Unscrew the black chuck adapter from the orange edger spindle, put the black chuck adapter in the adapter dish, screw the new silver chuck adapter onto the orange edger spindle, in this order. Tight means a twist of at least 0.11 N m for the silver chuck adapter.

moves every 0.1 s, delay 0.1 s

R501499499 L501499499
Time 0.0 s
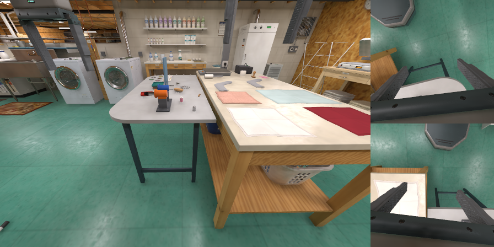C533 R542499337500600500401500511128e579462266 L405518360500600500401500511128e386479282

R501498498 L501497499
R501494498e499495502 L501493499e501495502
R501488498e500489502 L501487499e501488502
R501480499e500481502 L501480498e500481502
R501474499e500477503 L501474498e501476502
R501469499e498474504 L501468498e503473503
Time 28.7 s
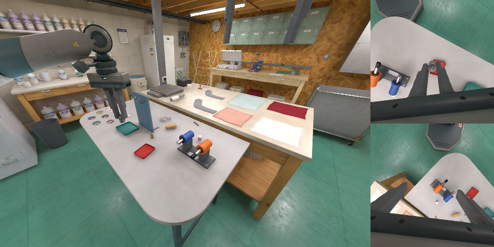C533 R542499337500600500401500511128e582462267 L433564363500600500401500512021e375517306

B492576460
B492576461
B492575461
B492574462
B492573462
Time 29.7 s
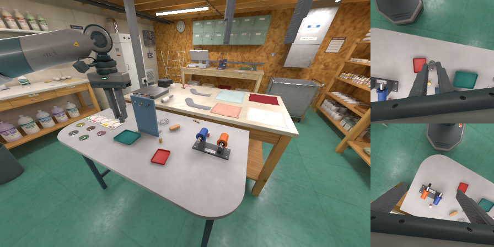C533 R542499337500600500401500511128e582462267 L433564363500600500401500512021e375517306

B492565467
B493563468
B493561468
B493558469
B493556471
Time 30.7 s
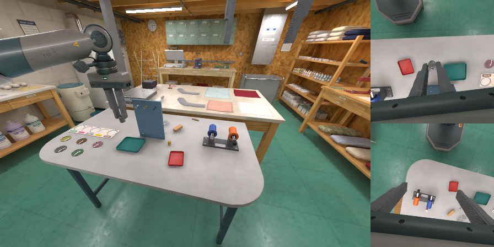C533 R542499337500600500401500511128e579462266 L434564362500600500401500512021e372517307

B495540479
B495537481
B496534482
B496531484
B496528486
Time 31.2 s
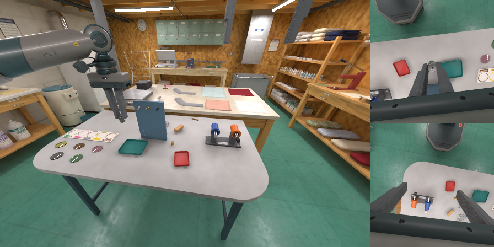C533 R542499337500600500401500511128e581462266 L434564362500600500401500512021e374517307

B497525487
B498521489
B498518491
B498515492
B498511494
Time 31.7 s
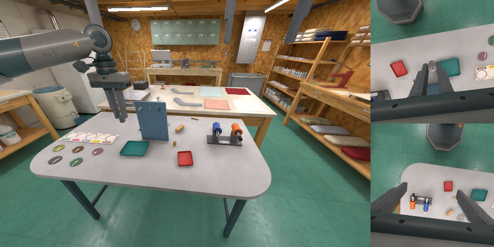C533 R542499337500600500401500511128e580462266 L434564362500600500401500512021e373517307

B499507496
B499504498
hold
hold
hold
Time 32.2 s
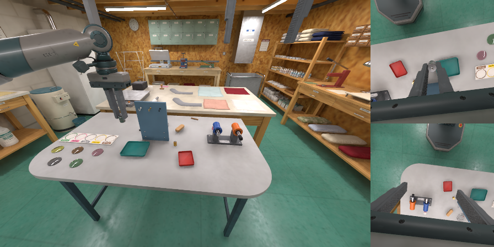C533 R542499337500600500401500511128e579462265 L434564362500600500401500512021e372517307

hold
hold
hold
R501501500
R501504502500501501500
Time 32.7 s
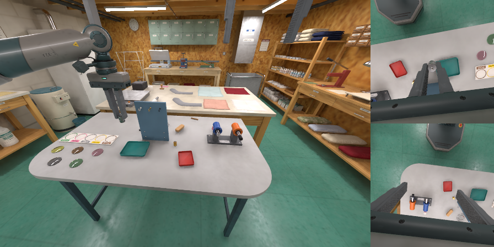C533 R542499337500600500401500511128e579462266 L433564362500600500401500512021e372517307

R500508506500503502500
R498512509500504504500
R497516513500506505500e510509516
R495520517500507506500e513512519
R494524520500509507500e515514522
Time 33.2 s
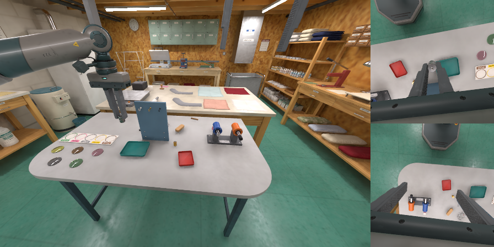C533 R541504341496600499401496516128e581463268 L433564362500600500401500512021e372517307

R492528522500510509500e516516523
R491532524499512510500e518519525
R489535526499514512500e520522527
R487538527498516513500e522525529
R485541528497517514500e524528530
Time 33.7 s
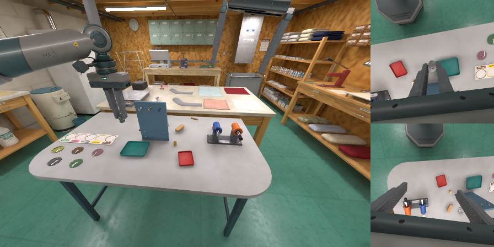C533 R537516351483599500407484532128e587469277 L433564362500600500401500512021e372517307

R484543528496519515500e526531531
R483544529495520517500e528535532
R481545528494523518500e530539531
R480546528492524519500e531543530
R480546527490526520500e532546529
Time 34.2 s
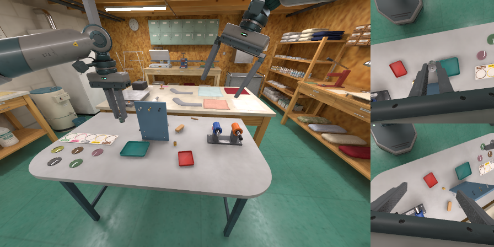C533 R529535363462592501425469558128e598481289 L433564362500600500401500512021e372517307

R480545526489528522500e533549528
R481544525487529523500e534553525
R482542524485530524500e534556522
R485540523482531525500e534559519
R487538522480532526500e534561516
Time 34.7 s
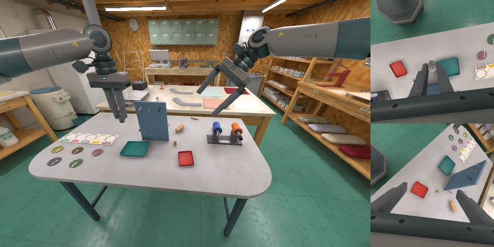C533 R521554374437577506466465587128e611501299 L433564362500600500401500512021e372517307

R491535522479533527500e534563512
R495533522477533528500e533564508
R500531521476534529500e533566504
R505529521474534530500e532568500
R509527520473534531500e531567495
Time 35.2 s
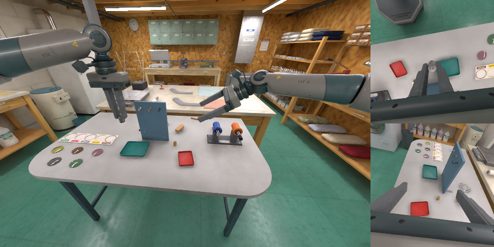C533 R517569384417553520520494598128e625525303 L433564362500600500401500512021e372517307

R514526520473533532500e528566492
R519525520473533534500e526563488
R523523520474533535500e523561486
R526522518475532535500e521556484
R528520516477531534500e517553483 Le502502502
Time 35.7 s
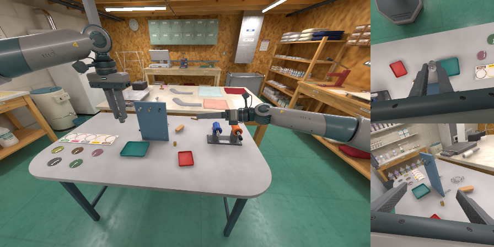C533 R525580394416523549553552567128e639555298 L433564362500600500401500512021e372517307

R529519513479529534500e514549483
R530516510482528533500e511545484
R532517507484526532500e509539485
R534518504485525530500
R535517501487524529500
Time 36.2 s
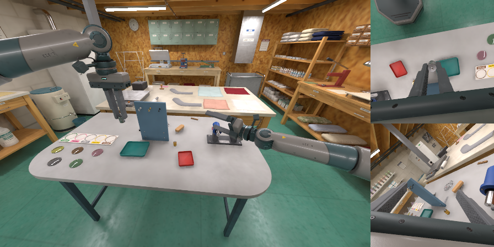C533 R536588398432506573541586531128e643568292 L433564362500600500401500511021e372517307

R536517498488523529500e505531486
R538518495490523528500e504530486
R539517492491522527500e504526486
R539518489492521525500e504524486
R539517487493520524500e504522486
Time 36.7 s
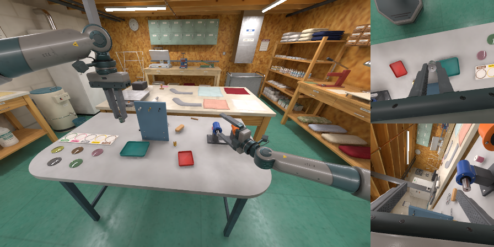C533 R551595397459498591509599506128e646581286 L433564362500600500401500512021e372517307

R539517485494519522500e503520487
R537516483495518521500e503519487
R535516482496517520500e502518488
R533515482497515518500e502514489
R531514482497514516500
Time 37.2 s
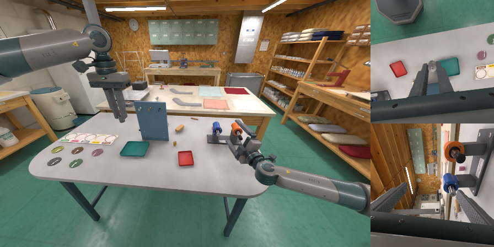C533 R567602391484497599478598499128e648588280 L433564362500600500401500512021e372517307

R528512483498513514500
R525511483498512513500
R522509485499511511500e500509494
R519508486499509510500
R515506488499507508500
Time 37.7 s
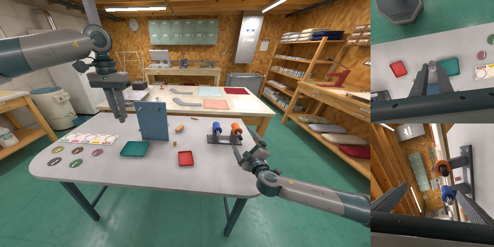C533 R579608384503499600458591502128e649594275 L433564362500600500401500512021e372517307

R512505490499506506500
R509503493500504504500
hold
R502500497
R501499498500501500500
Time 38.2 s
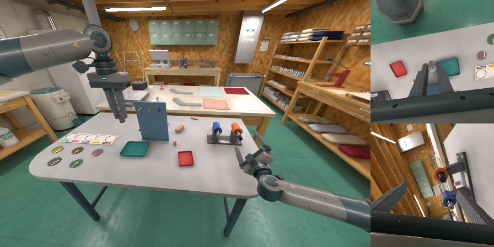C533 R582610382508500600453588504128e649595273 L433564362500600500401500512021e372517307

hold
R500499499
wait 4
R500498498
hold
hold
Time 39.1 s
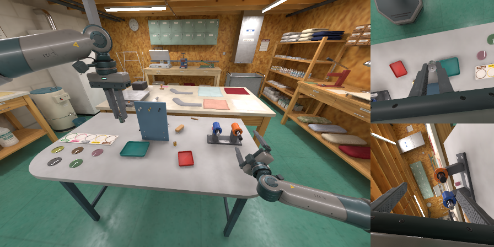C533 R582610382509500600453588504128e649596273 L433564362500600500401500512021e372517307

hold
R500501502501500503460
R500505506501500508460
R501509512501500514460
R502512516502500518460e493510505
R502514519502500521460
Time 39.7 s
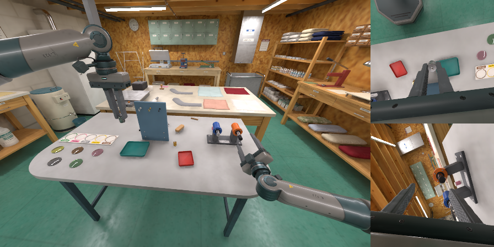C533 R583611384509500600447585505086e648597273 L433564362500600500401500512021e372517307

R502516519502500521479
R502515520502500521500
R502514520502500520500
R502510522502500515500
R502505523501500509500
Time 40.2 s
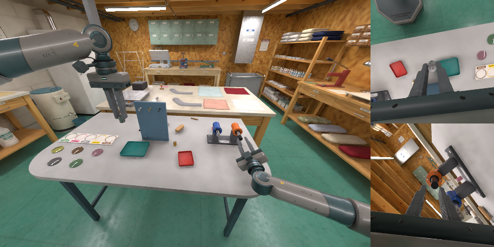C533 R583617392509500600425565507034e645603275 L433564362500600500401500512021e372517307

R502502520e493501511
R502500515500500502500e495498510
R501499509
hold
hold
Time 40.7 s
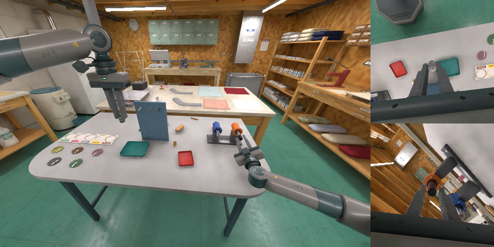C533 R584619400509500600419558508034e642604279 L433564362500600500401500512021e372517307

R500499499
R500499499500500500466
hold
hold
hold
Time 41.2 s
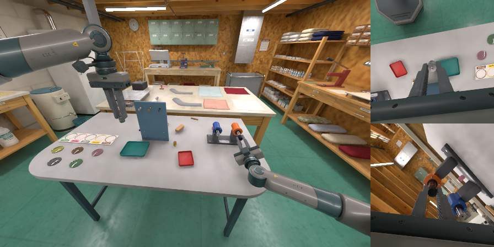C533 R584619400509500600419558507021e642604279 L433564362500600500401500512021e372517307

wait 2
R500499499498500477500
R500499499496500453500e503480511
R500499499494500435500
R500499499493500429500e503469517
R500499499493500428500
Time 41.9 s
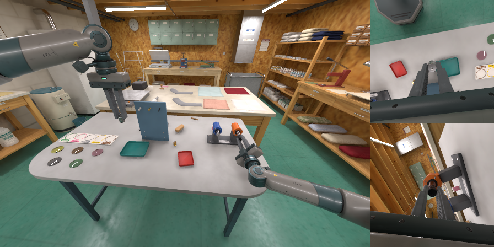C533 R584619400509500600457590504021e642599281 L433564362500600500401500512021e372517307

R500499499493500427500e500468518
R500499499493500427500
R500499499493500427500e497467519
R500499499493500428500
R500499499493500428500e493468520
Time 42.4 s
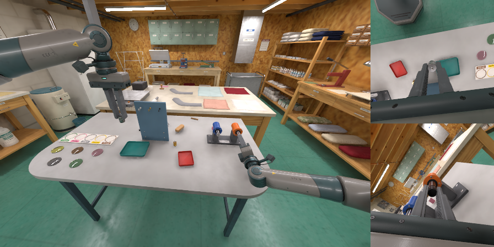C533 R584619400509500600557582495021e643587288 L433564362500600500401500512021e372517307

R500499498493500428500
R500499498493500427500e490465521
R500499498493500427500
R500499498493500428500e483465524
R499499497493500428500
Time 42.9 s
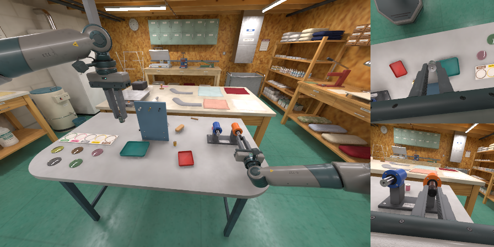C533 R584619400509500600599492491021e639573296 L433564362500600500401500512021e372517307

R499499497493501428500e477464526
R499499497493501427500
R499499497493501428500e470463527
R499499496493500430500e473472522
R499499496493500432500e482483514
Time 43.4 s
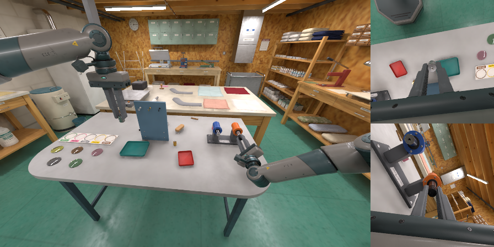C533 R584619400509500600534406497021e629555307 L433564362500600500401500512021e372517306

R499499496493501431500e487488510
R499499496493501432500e492494506
R499499496495501447500e492497506
R499499496497500469500e496499503
Re499502501
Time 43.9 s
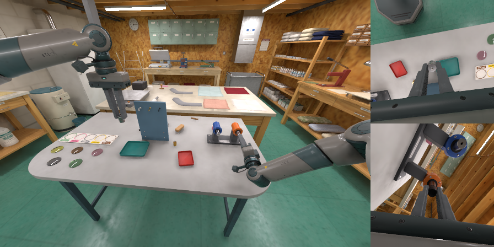C533 R584619400509500600453412504021e625551309 L433564362500600500401500512021e372517306

hold
hold
hold
R499499496502500524510
R499499496505500547509
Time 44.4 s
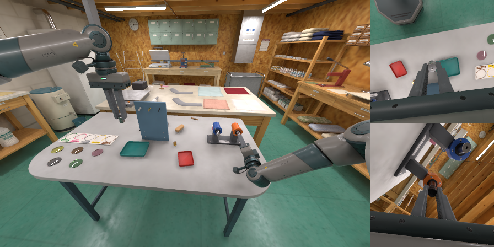C533 R584619400509500600451413504021e625552309 L433564362500600500401500512021e372517306

R500499497506501566500e527536478
R501499499507500572500
R501499501507500573500
R501499500508500572500e520538477
R501498499508500572500
